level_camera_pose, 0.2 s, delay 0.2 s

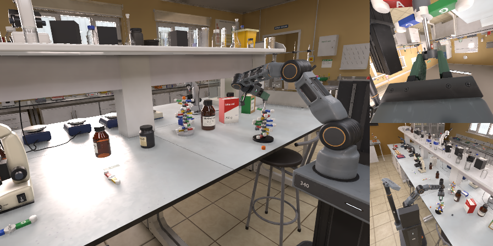R 466 194 1250, 86 50 7, -8 0 100, 28. Base. Camera 1369, -1 26 97, 100 5 0
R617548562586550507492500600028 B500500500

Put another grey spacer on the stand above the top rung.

R617555562586550507492500600000
